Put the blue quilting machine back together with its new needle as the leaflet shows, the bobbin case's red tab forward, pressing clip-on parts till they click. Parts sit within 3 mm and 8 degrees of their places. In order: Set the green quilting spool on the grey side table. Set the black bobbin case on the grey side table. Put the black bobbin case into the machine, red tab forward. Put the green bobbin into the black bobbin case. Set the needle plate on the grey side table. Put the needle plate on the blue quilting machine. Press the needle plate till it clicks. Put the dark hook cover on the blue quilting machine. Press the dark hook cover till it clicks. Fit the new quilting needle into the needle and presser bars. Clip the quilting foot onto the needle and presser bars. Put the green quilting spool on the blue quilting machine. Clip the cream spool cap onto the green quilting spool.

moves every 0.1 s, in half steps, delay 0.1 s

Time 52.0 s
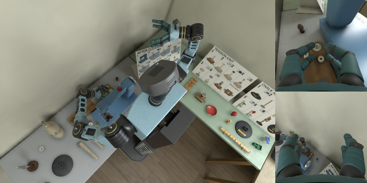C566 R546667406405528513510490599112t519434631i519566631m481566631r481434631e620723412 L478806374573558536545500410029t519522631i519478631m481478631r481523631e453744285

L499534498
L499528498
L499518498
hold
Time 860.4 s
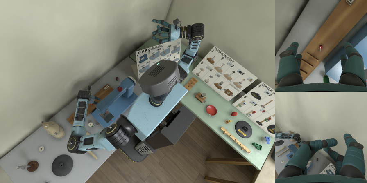C566 R546666405405528513510490599025t519524604i519566631m481514631r481486631e621722411 L448802353501598517600500492112t519566631i519434631m481434631r481566632e450739267

Lt500488501i500512500m500512500r500488500
Lt500488500
Lt500489500i500511500m500511500r500489500
Lt500490499i500511499m500511499r500490499
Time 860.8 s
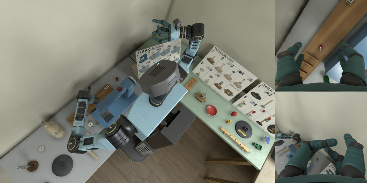C566 R546666405405528513510490599025t519524604i519566631m481514631r481486631e621722411 L448802353501598517600500492094t519554632i519444632m481445632r481555632e450739267

Lt500489496i500511499m500511498r500490499
Lt500489490i500511493m500511493r500490494
Lt500483483i500513486m500514485r500488487
Lt500485485i500516483m500516483r500484483
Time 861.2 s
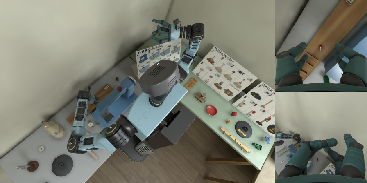C566 R546666405405528513510490599025t519524604i519566631m481514631r481486631e621722411 L448802353501598517600500492062t519537622i519459626m481460626r481541627e450739267

Lt500489488i500513485m500513486r500486485
Lt500492493i500510490m500509490r500489489
Lt500492496i500509493m500508494r500491493
Lt500490498i500508496m500508496r500492495
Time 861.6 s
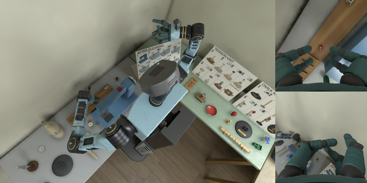C566 R546666405405528513510490599025t519524604i519566631m481514631r481486631e621722411 L448802353501598517600500492036t519525610i519473612m481473612r481527612e450739267

Lt500494499i500509498m500509498r500491497
Lt500495500i500506499m500506499r500494499
Lt500497500i500505500m500505500r500495500
Lt500499500m500502500
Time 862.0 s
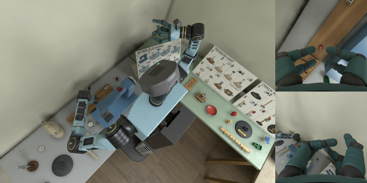C566 R546666405405528513510490599025t519524604i519566631m481514631r481486631e621722411 L448802353501598517600500492019t519517609i519482609m481482609r481519609e450739267

Lt500496498i500506497m500506497r500494497
Lt500499500i500503500m500502500r500497500
Lt500496498i500506497m500506497r500494497
Lt500501501i500500501m500500501r500500501
Li500499501
hold
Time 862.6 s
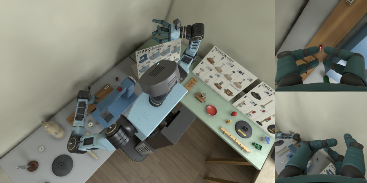C566 R546666405405528513510490599025t519524604i519566631m481514631r481486631e621722411 L448802353501598517600500492011t519514609i519487608m481487608r481513608e450739267

hold
L501528502
L499554503
L499576503
L498576501
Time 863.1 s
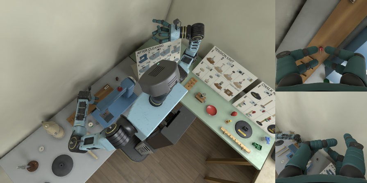C566 R546666405405528513510490599025t519524604i519566631m481514631r481486631e621722411 L448807353502598517600500492013t519515609i519486609m481486609r481514609e451740268

L500562500
L502546499
L502530499
L502520499
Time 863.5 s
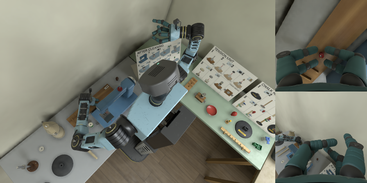C566 R546666405405528513510490599025t519524604i519566631m481514631r481486631e621722411 L448817354502598517600500492013t519515609i519486609m481486609r481514609e454744270

hold
hold
hold
hold
hold
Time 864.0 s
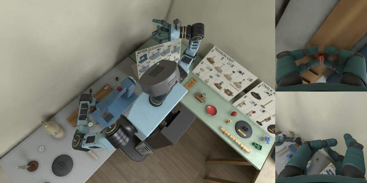C566 R546666405405528513510490599025t519524604i519566631m481514631r481486631e621722411 L448819354501598517600500492013t519515609i519486609m481486609r481514609e454744270

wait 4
L501500497
L499502498
hold
L499504498
hold
hold
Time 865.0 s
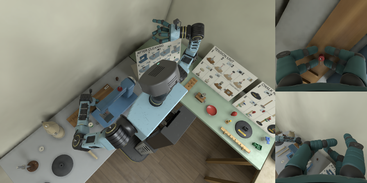C566 R546666405405528513510490599025t519524604i519566631m481514631r481486631e621722411 L448819354501598517600500492013t519515609i519486609m481486609r481514609e455745270

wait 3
Lm500499501r500501501
hold
hold
Lt500495500i500505500m500504501r500496501
hold
Lt500495500i500505500m500505500r500495500
Lt500495500i500505500m500505500r500495500
Lt500495500i500505500m500505500r500495500
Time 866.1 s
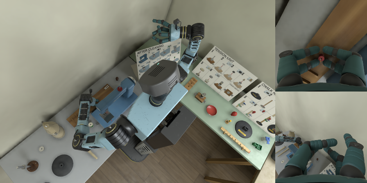C566 R546666405405528513510490599025t519524604i519566631m481514631r481486631e621722411 L448819354501598517600500492004t519510609i519490609m481489609r481511609e455745270

Lt500495500i500505500m500505500r500495500
Lt500500499i500501500m500501500r500499500
Lt500500498i500502498m500501498r500499498
Lm500501498r500499498
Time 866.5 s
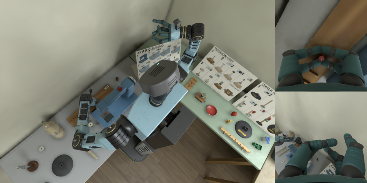C566 R546666405405528513510490599025t519524604i519566631m481514631r481486631e621722411 L448819354501598517600500492000t519507609i519493609m481492609r481507609e455745271

Lt500499499
hold
Li500501499
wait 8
L501496497
L500494496
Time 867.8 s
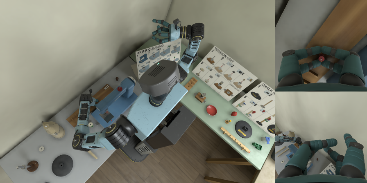C566 R546666405405528513510490599025t519524604i519566631m481514631r481486631e621722411 L448819354501598517600500492000t519507608i519494608m481493608r481507608e455745270

L500492496
L500490496
L500484496
L500478496
